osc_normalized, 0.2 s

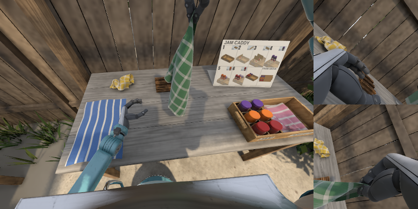R 513 -143 1288, 32 -20 -93, 80 58 15, 0, tips 15 42 124, 22 50 126, 4 46 125. L 467 39 941, 44 -90 0, -90 -44 0, 51, tips 15 -14 124, 21 -80 125, 4 -79 125. Base. Camera 129 -6 1394, 60 -5 -80, -8 -100 0

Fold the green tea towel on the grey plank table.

[0.004, 0.002, 0.004, -0.170, -0.079, 0.081, 0.99, 0.000, 0.000, 0.000, 0.000, 0.000, 0.000, 0.000, 0.000, 0.000, 0.000, 0.000, 0.000, 0.000, 0.000, 0.000, -0.06, 0.000, 0.000, 0.000, 0.000, 0.000, 0.000, 0.000, 0.000, 0.000, 0.000, 0.000, 0.000]
